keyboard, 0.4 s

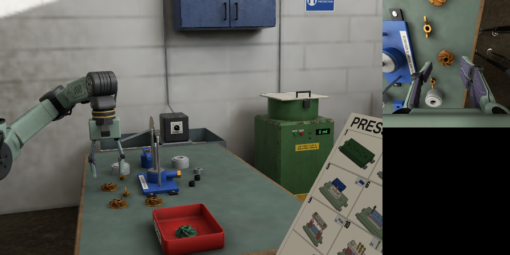R -249 311 1069, 0 100 0, -97 0 -24, 62. Base. Camera 370, -1 18 98, 100 3 0

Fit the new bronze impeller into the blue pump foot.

> d1 f33 s1
